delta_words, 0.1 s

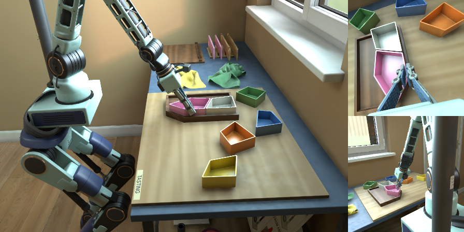R 37 577 1065, 48 88 3, 2 2 -100, 4. Base. Camera 642, -2 49 87, 100 5 0

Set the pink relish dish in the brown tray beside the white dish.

R right 0 open 16 B500500500
